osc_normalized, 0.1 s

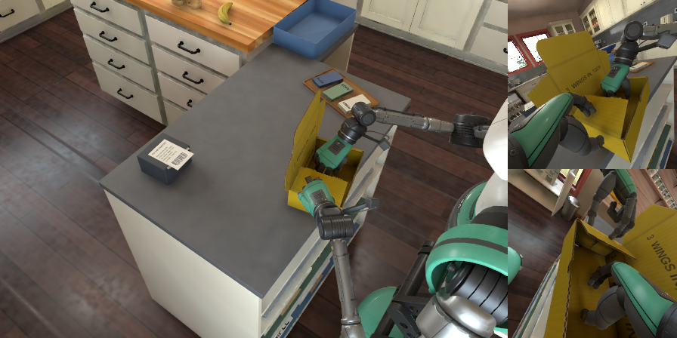R 462 -87 877, 6 -1 -100, 23 97 1, 44, tips 13 14 124, 23 72 125, 6 74 125, -10 40 66, -22 39 59. L 420 46 945, 14 -44 -89, -83 44 -34, 47, tips 16 -20 125, 23 -83 126, 6 -82 124, -9 -40 60, -21 -39 54. Base. Camera 157 704 1871, 39 -52 -76, -80 -59 0

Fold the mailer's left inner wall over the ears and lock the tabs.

[0.000, 0.000, 0.000, 0.000, 0.000, 0.000, -0.08, 0.009, 0.010, 0.005, 0.001, 0.008, 0.000, 0.000, 0.000, 0.000, 0.000, 0.000, 0.000, 0.000, 0.000, 0.000, 0.002, -0.013, -0.009, 0.089, 0.011, -0.062, -0.35, -0.001, 0.015, -0.002, 0.002, -0.006, -0.006, 0.000, 0.000, 0.000, 0.000, 0.007, 0.004, -0.002, -0.002, 0.019, 0.000, 0.000, 0.000]
